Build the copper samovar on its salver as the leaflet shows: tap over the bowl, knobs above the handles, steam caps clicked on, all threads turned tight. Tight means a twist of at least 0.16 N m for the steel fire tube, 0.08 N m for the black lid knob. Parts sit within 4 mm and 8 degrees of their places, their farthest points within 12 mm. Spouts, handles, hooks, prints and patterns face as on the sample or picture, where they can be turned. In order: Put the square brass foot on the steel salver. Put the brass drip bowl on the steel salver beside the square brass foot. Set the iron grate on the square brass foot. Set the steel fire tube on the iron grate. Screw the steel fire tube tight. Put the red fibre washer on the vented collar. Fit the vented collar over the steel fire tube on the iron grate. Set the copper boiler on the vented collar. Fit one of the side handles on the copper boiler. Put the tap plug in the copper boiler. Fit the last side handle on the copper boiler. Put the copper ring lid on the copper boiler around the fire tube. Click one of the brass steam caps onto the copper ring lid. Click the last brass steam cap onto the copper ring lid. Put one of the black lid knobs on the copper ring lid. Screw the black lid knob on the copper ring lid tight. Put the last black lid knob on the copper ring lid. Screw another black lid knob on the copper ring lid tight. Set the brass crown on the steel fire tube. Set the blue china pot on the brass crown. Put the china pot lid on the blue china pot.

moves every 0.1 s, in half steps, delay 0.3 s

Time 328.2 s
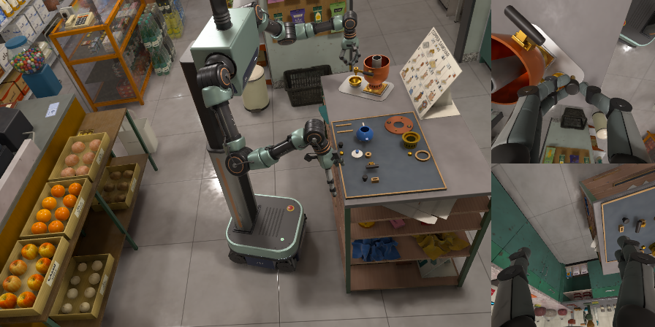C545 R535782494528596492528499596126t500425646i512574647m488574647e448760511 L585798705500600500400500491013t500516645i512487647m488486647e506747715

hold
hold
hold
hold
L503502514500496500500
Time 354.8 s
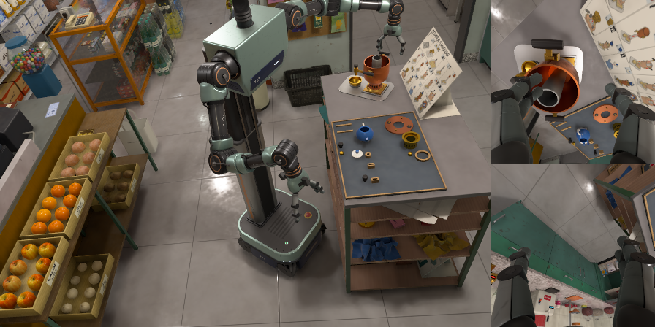C545 R506781467523596482562500578126t500425646i512574647m488574647e431761515 L637791707496600501579504439094t500558646i512448646m488447647e561716709

L477534395497504498500t500491499i500508489m500512485
L475552398495504497500t500491495i500504493m500504493
L474564407496504495500t500491492i500502496m500504494
L474574412496504495500t500490489
L477574418496506495500t500494492
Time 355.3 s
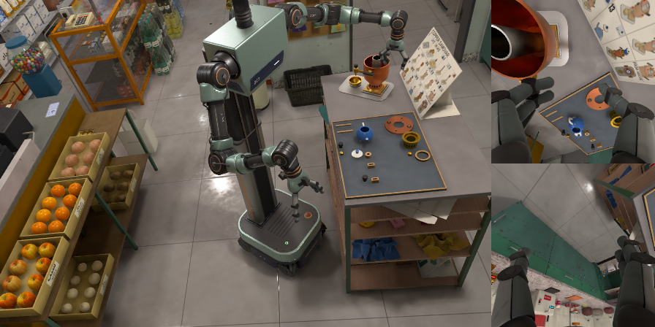C545 R506781467523596482562500578126t500425646i512574647m488574647e431761515 L633796677497600501577503436063t500547645i512467633m488466634e560726704

L474580419496506495500t500497495
L476582420498504496500t500498496
L475584422498504496500t500497496m500499500
L477584423496504495500t500497501i500503499m500503499
L479580434497504493500t500500501i500501500m500500499
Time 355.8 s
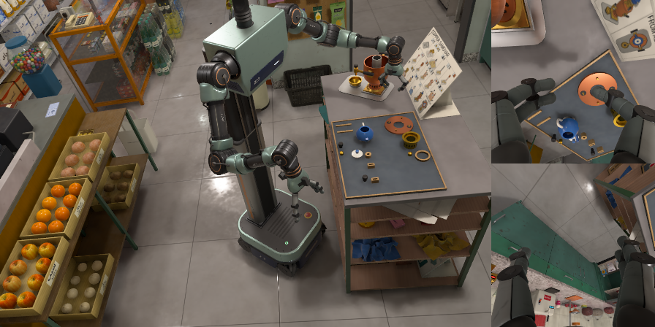C545 R506781467523596482562500578126t500425646i512574647m488574647e431761515 L628816655501600498574498433050t500536633i512468631m488469631e556746691

L481574442499504495500t500499500i500501500
L484556457498504496500t500499497i500499500m500499500
L489536472i500499500
L496518488
L498508496
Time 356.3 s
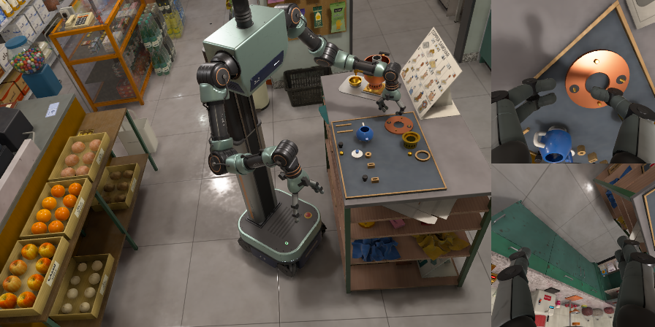C545 R506781467523596482562500578126t500425646i512574647m488574647e431761515 L623838636504600496571494430047t500533632i512470630m488469630e550759672

hold
hold
hold
hold
hold
L499498502
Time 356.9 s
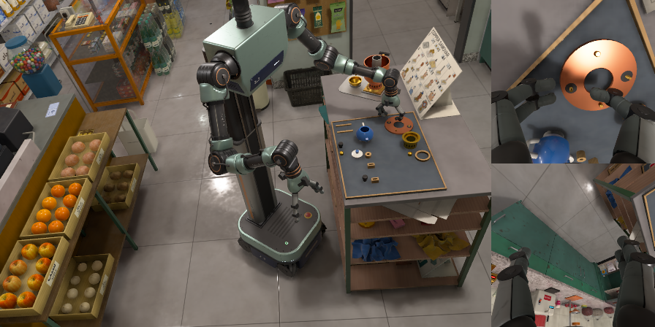C545 R506781467523596482562500578126t500425646i512574647m488574647e431761515 L622842634505600495571493430046t500532629i512469630m488469630e549761667

hold
hold
L499498502
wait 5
L498512499
L498526499
L497532501
L499532502501500498500
L499524502
L497516501
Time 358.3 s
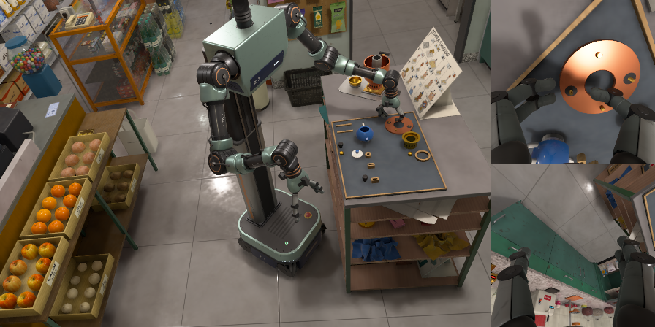C545 R506781467523596482562500579126t500425646i512574647m488574647e431761515 L623845634505600495571493430046t500532629i512469630m488469630e550761665

hold
hold
Lm500499501
Li500499501
Lt500494500i500503501m500503501
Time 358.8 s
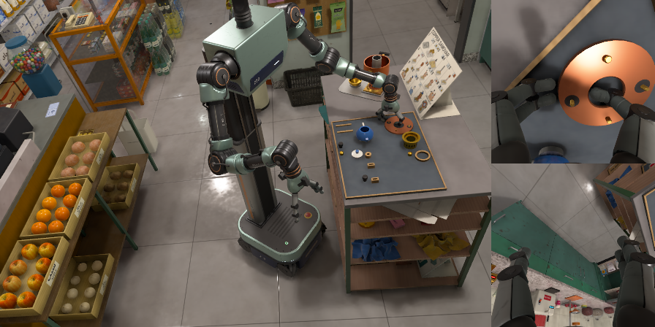C545 R506781467523596482562500579126t500425646i512574647m488574647e431761515 L623850634505600496571493430046t500532629i512469630m488469630e551761662

Lt500493500i500504501m500504501
hold
Lt500501500i500504501m500504501
Li500500501m500500501
Lt500497498i500504499m500503499
Lt500490496i500507498m500506498
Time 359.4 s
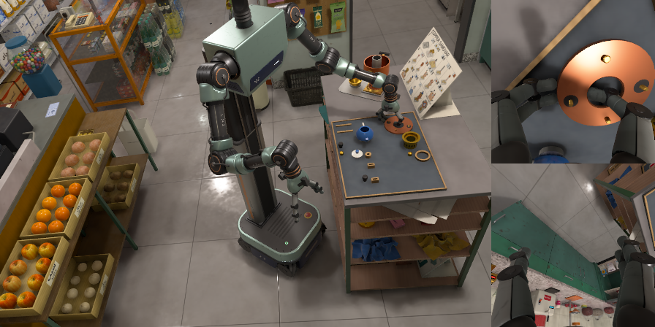C545 R506781467523596482562500579126t500425646i512574647m488574647e431761515 L623850634505600496571493430039t500528630i512471630m488471630e551761662

Lt500487495i500509497m500509497
hold
Lt500489496i500510497m500509497
L497502501
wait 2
L497482501500502500500
L499462502500504500500
L501436505501514498500
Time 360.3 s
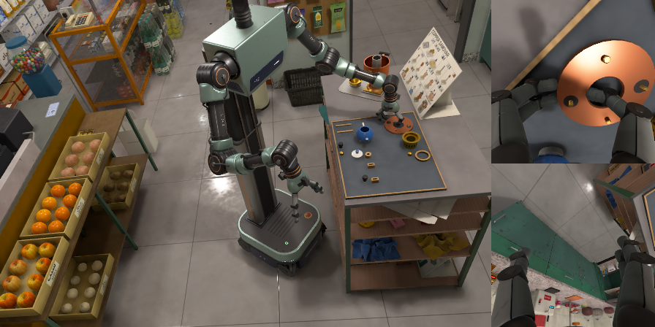C545 R506781467523596482562500578126t500425646i512574647m488574647e431761515 L623850634505600496571493430036t500526629i512473630m488473629e551761662

L501418510503524499500
L503408514504532498500t500488494
L505408515504536498500
L506414518504538498500
L508414517503538499500
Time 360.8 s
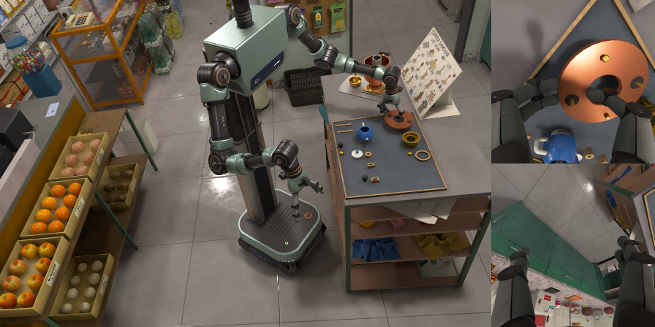C545 R506781467523596482562500578126t500425646i512574647m488574647e431761515 L623836635505600497561494421034t500526630i512475629m488475629e549761669

L507418519504538500500
L507420519505536499500
L506424518504536498500
L506428518503534499500
L502440515503528499500
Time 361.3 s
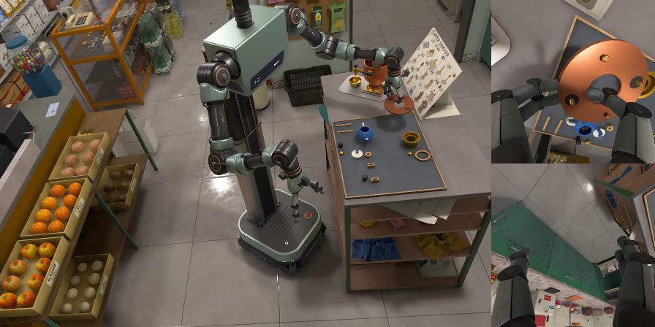C545 R506781467523596482562500579126t500425646i512574647m488574647e431761515 L625814639506600499531497405034t500526630i512475629m488475629e552755679

L503458511503520499500
L500478504
hold
hold
hold
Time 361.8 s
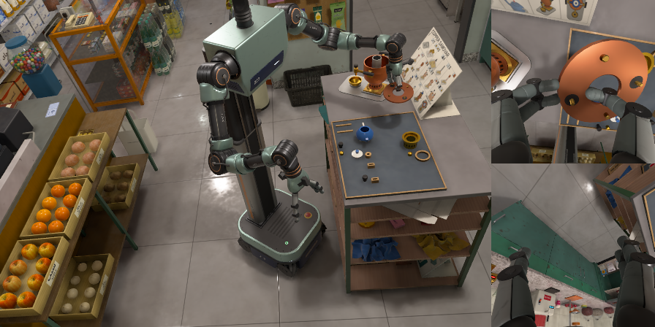C545 R506781467523596482562500579126t500425646i512574647m488574647e431761515 L627800643507600501506500400034t500526630i512475629m488475629e556748686

hold
Lt500488492i500508498m500507499
hold
hold
hold
B496503503
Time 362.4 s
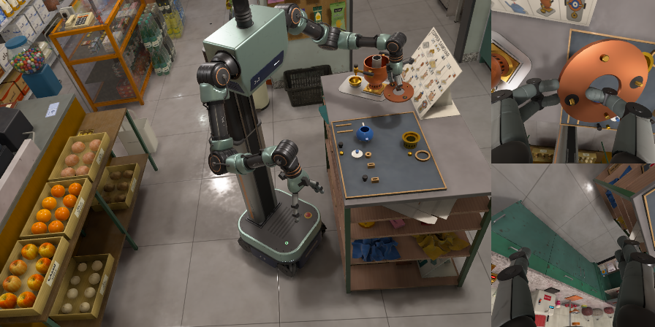C545 R506781467523596482562500579126t500425646i512574647m488574647e431761515 L627800643507600501507500400034t500526630i512475629m488475629e557748686

B485509512
L495496504 B471516524
B460521533
B457523535
B462521530
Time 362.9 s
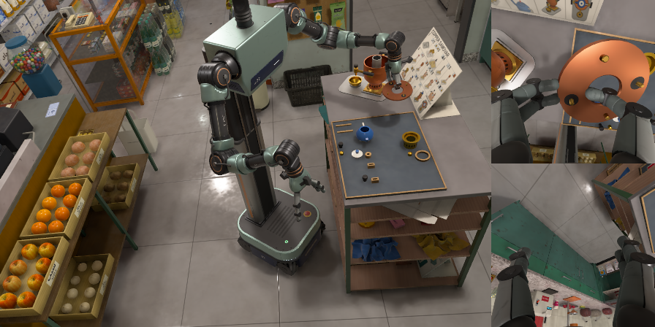C545 R508783470523596483560499580126t500425646i512574647m488574647e431761517 L626800648506600502509501400034t500525630i512474630m488475630e555748690

B475515521
hold
hold
hold
hold
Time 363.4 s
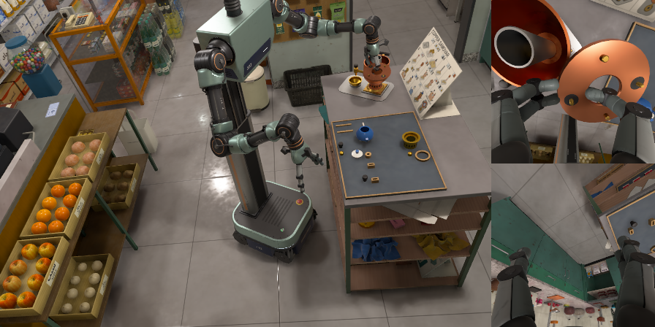C545 R512779500526595484552501586126t500425646i512574647m488574647e433761534 L611800689507600501519499402034t500525630i512474630m488475630e538748720

hold
hold
hold
hold
hold
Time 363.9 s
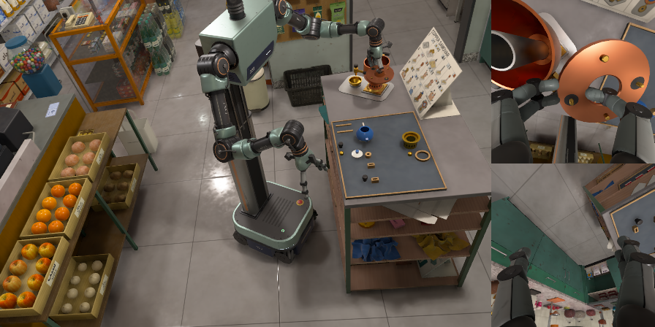C545 R514782495525596485552500585126t500425646i512574647m488574647e434761533 L613800684506600502519501402034t500525630i512474630m488475630e538748719

hold
L501492503500506500500
L501486517500514500500
L506478529501524498500
L510476534503532499500
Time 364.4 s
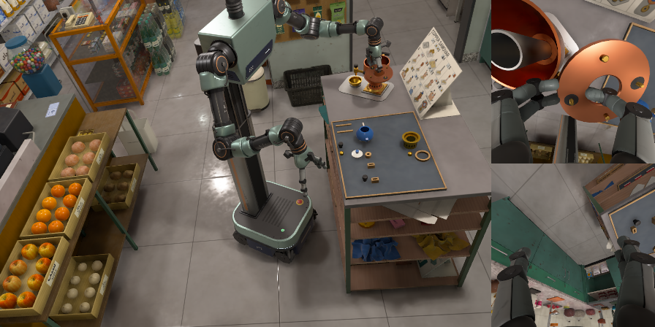C545 R514782496525596485552500585126t500425646i512574647m488574647e434761534 L613800685506600502518501402034t500525630i512474630m488475630e538748719

L514476534503536499500
L518478532502538501500
L520480533504538500500
L519482535504538500500
L517484538504538500500
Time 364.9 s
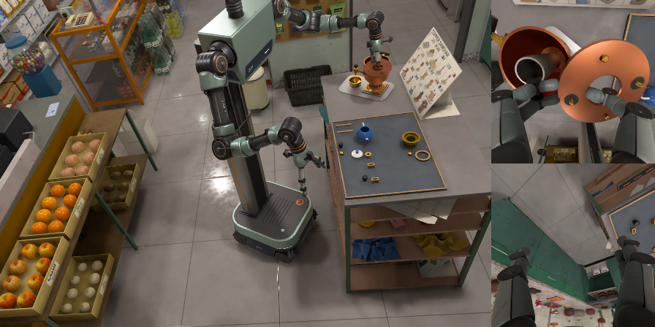C545 R514781496525596485552500585126t500425646i512574647m488574647e433761534 L615796692507600502496502400034t500525630i512474630m488475630e539743724

L514488539502538501500
L513492536502538501500
L514492534503538499500
L515496533504538500500
L515498530504538500500
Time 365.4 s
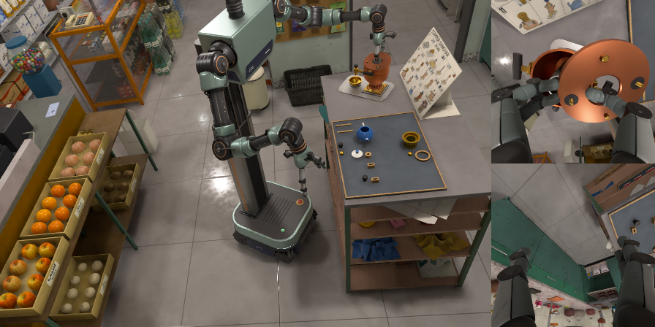C545 R514781496525596485552500585126t500425646i512574647m488574647e434761534 L621792702507600503459505409034t500525630i512474630m488475630e542738726

L514502527503536502500
L511504525503534502500
L506506518502526501500
L502504513503518499500
L499500506501510498500t500488492i500508499
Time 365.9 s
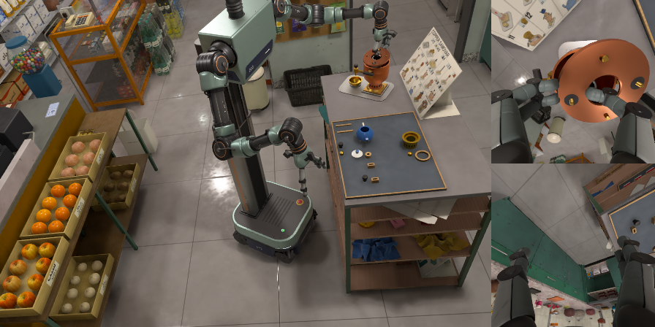C545 R514781496525596485552500585126t500425646i512574647m488574647e434761534 L626793710506600504431507428034t500525630i512474630m488475630e544736726

L497498501500506500500
hold
hold
hold
hold
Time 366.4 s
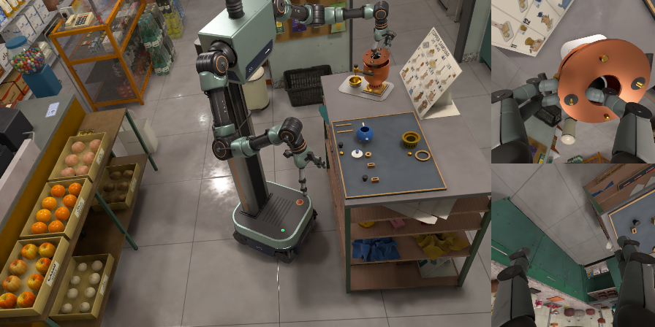C545 R514781496525596485552500585126t500425646i512574647m488574647e434761534 L627795713507600505422508438034t500525630i512474631m488475630e544736726

hold
L496494500
hold
L496494500
hold
hold
L496496500
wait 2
L495496504504500498500
L494498506506502494500
L493504503505502496500
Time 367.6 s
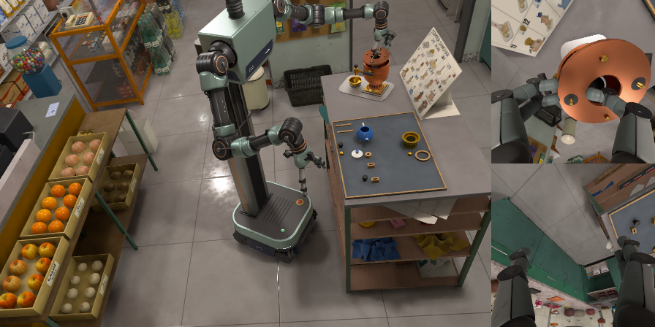C545 R514781496525596485552500585126t500425646i512574647m488574647e434761534 L627794713507600505422508438034t500525630i512474631m488475630e544736726

L495510501
L496514500
L497510501
L498504499
L496500500
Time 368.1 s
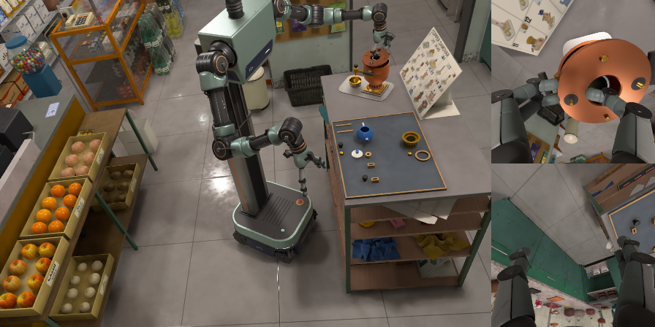C545 R514781496525596485552500585126t500425646i512574647m488574647e434761534 L626796714509599508422512439034t500525630i512474631m488475630e543737727

Li500509497
L496496500
hold
hold
Lt500491495i500507498m500506499
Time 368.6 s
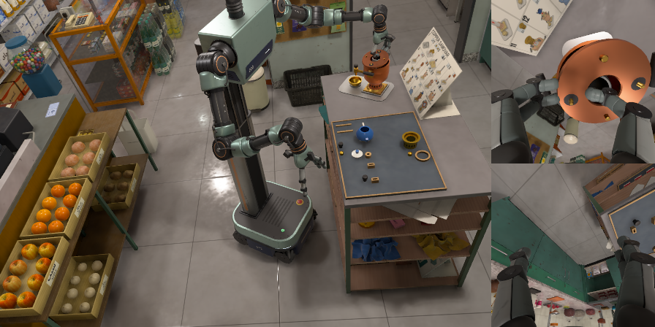C545 R514781496525596485552500585126t500425646i512574647m488574647e434761534 L626798713510599508422512439034t500525630i512474631m488475630e543738726

Lt500497498i500502499m500502499
Lt500501500i500499500m500499500
Lt500502500i500498500m500498500
Lt500503500i500496500m500496500
L497496501501500498500t500504500i500495500m500495500
Lt500506500i500495501
L497498501500500500500i500498500
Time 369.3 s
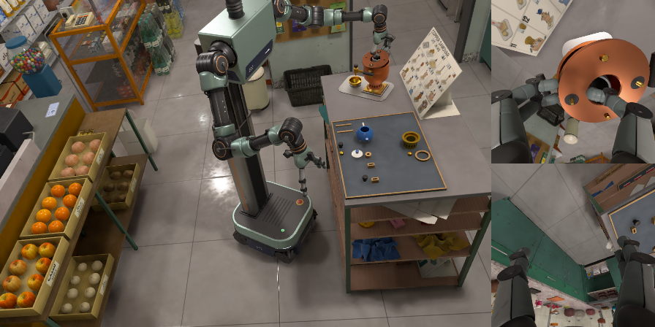C545 R514781496525596485552500585126t500425646i512574647m488574647e434761534 L626798713509599508422512439037t500527630i512473631m488474630e543738726

hold
L496494500
L490480497501500498500
L485466491502500497500
L469462479504500493500
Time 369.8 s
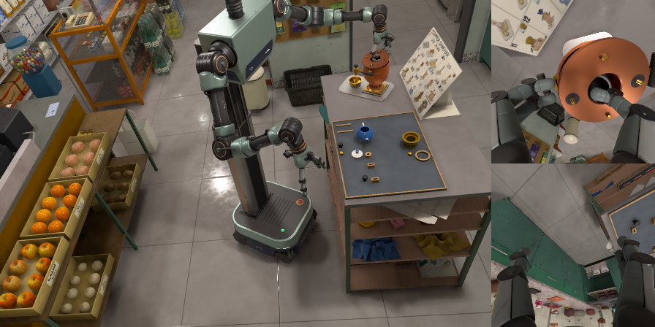C545 R514781496525596485552500585126t500425646i512574647m488574647e434761534 L626798713510599508422513439047t500533630i512468631m488469630e543738726

L453468469506500490500
L450480467508500491500
L460492473504500493500
L477498484
L490498494500500500500
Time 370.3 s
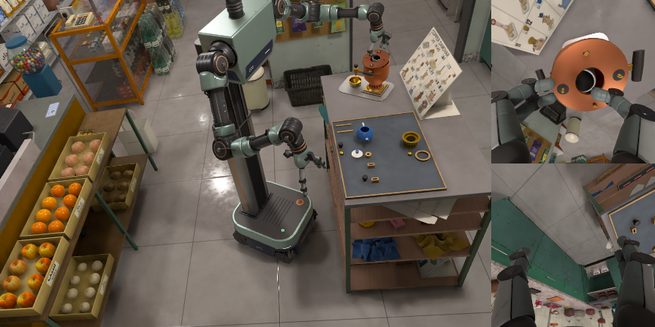C545 R514781496525596485552500585126t500425646i512574647m488574647e434761534 L621791709515598511422518440048t500533630i512468631m488469630e539733734

hold
hold
hold
hold
hold
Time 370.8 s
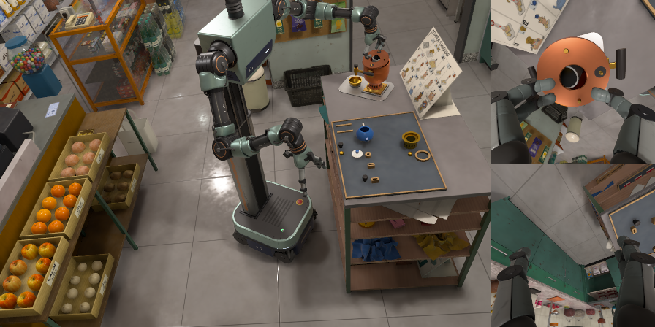C545 R514781496525596485552500585126t500425646i512574647m488574647e434761534 L616791705517598514423522440048t500533630i512468631m488469630e536731737

hold
Lt500503501i500497502m500497502
Lt500518507i500481509m500480509
Lt500542507i500454509m500454509
Lt500557498i500439498m500439498
Lt500549491i500448489m500448489
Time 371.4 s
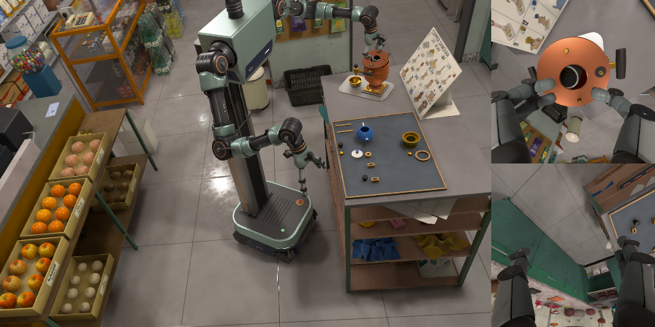C545 R514781496525596485552500585126t500425646i512574647m488574647e434761534 L616790705517598514423522440049t500534630i512468631m488468631e536731737

Li500470487
Lt500515492
hold
hold
L498510499504500498500t500491507i500510506m500510506
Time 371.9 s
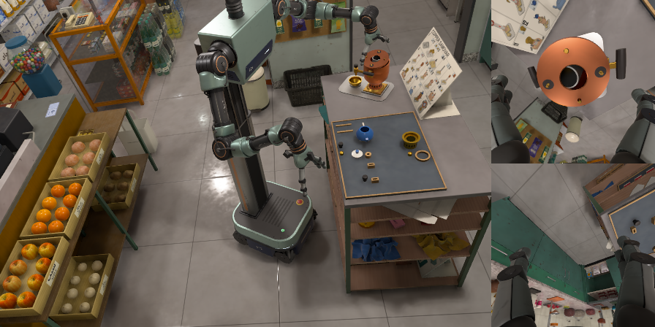C545 R514781496525596485552500585126t500425646i512574647m488574647e434761534 L616790705517598513423522440126t500596630i512401631m488401631e536731737

L500520500507500497500t500488510i500513509m500513509
L503530499507500497500t500488509i500513508m500513508
L503532502t500487510i500511507m500511507
L502530504503500499500t500494504m500508505
L502522504t500495504i500505504
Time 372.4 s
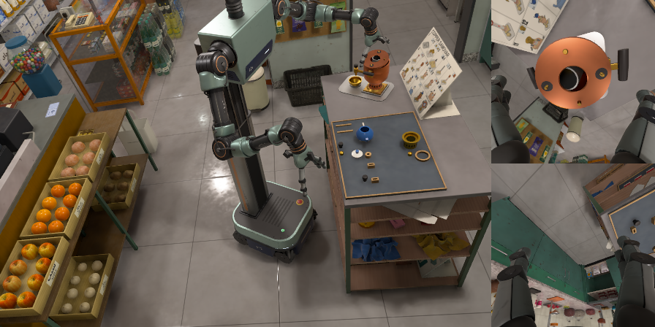C545 R514781496525596485552500585126t500425646i512574647m488574647e434761534 L616793705518597516423524441126t500596632i512406634m488406634e536734735

L499512502t500496503i500504503m500504503
Lt500493504i500503501m500503501
Lt500482508i500511504m500511504
Lt500495503i500501501m500501501
Lt500496502
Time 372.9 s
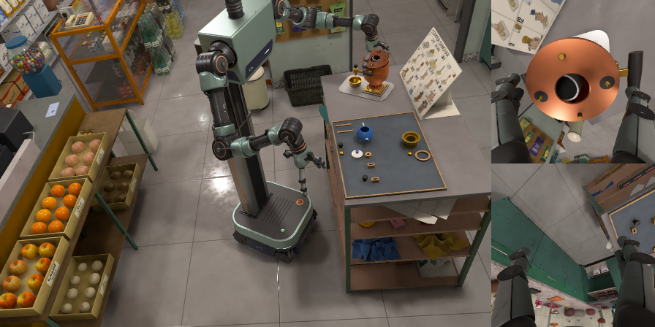C545 R514781496525596485552500585126t500425646i512574647m488574647e434761534 L618799706518597518423525441126t500587639i512417642m488417641e535740731

Lt500495503i500509503m500509503
Lt500486505m500511503
Lt500485505
Lt500491504i500503502m500503502
Lt500494503i500504502m500504502
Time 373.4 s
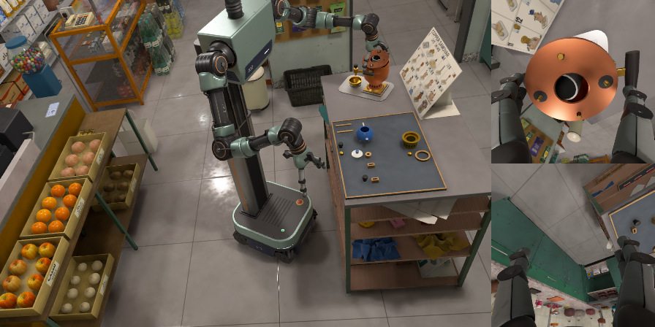C545 R514781496525596485552500585126t500425646i512574647m488574647e434761534 L617799706518597517423524441126t500585640i512422644m488422644e535740731

Lt500495503i500508503m500507503
Lt500492503m500508502
Lt500488505i500510501m500509501
Li500509501
Li500508501
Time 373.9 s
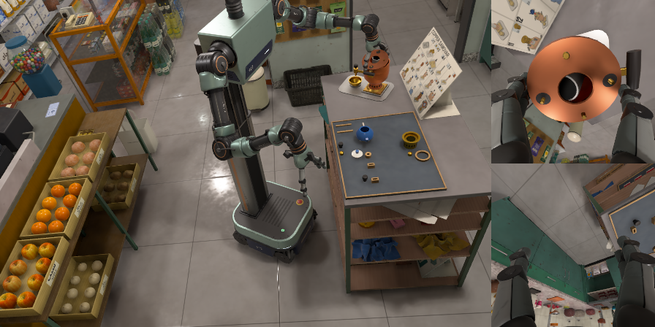C545 R514781496525596485552500585126t500425646i512574647m488574647e434761534 L618800706518597518423525441126t500577644i512431647m488432647e535740731

hold
L501500503500500500500
L505498508494502506500
L511496513488504512500
L516496517486504515500
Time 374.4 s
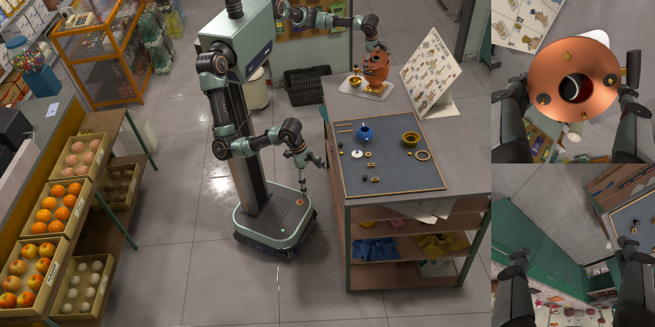C545 R514781496525596485552500585126t500425646i512574647m488574647e434761534 L618800706518597518423525441126t500577645i512433647m488434647e535740731

L516498517486504515500
L514504516484502514500
L511510513484502514500
L505514510484502514500t500488504i500504501m500504501
L505518508487500513500
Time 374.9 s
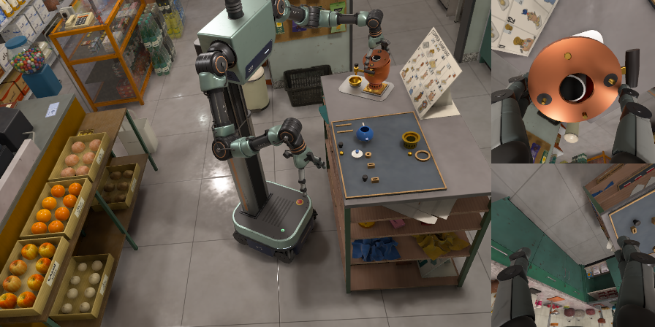C545 R514781496525596485552500585126t500425646i512574647m488574647e434761534 L620799708508599508420512441126t500578644i512434647m488435647e539739728

L505518508491500511500
L502520508493500508500
hold
L498522508i500507503m500506502
hold
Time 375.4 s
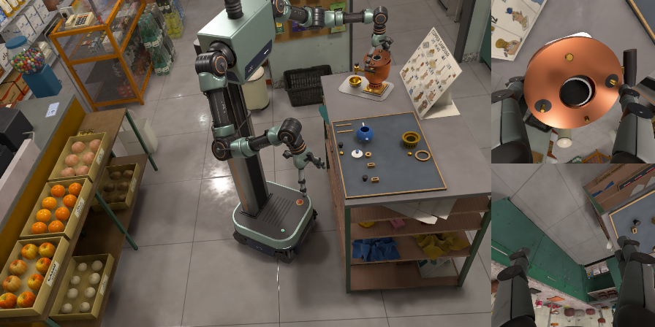C545 R513781496525596485552500585126t500425646i512574647m488574647e434761534 L621801709497600495419495442125t500578644i512435647m488437647e544739723

hold
hold
hold
L504504505500500500500
hold
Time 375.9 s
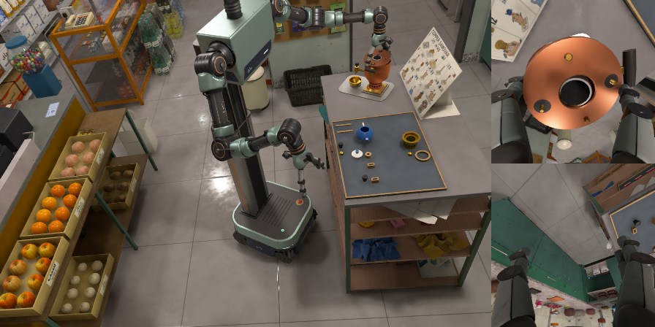C545 R513781495525596485552499585126t500425646i512574647m488574647e434761534 L621802709498600494419495442126t500578644i512434647m488436647e545739722

hold
Lt500486506i500504501m500503501
hold
L499500502500500500500
L501500503
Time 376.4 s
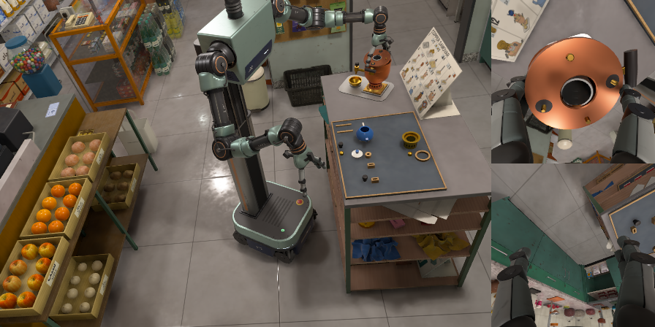C545 R514781496525596485552500585126t500425646i512574647m488574647e434761534 L622801709498600495419495442126t500579643i512436648m488438648e544739723

hold
hold
hold
L499498502500500500500
R499498502
